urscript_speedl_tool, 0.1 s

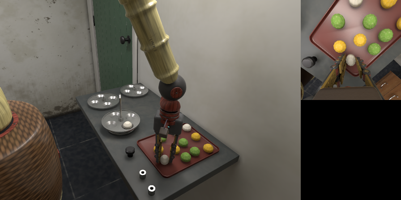R 73 528 534, -1 100 -1, 97 1 -23, 32. Base. Camera 1323, 2 49 87, 100 -4 0

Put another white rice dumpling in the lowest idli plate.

speedl(in_tool([0.009, -0.010, -0.112, 0.01, 0.00, 0.04]), a=5)
rq_move(203)
set_base([0.000, 0.000, 0.00])
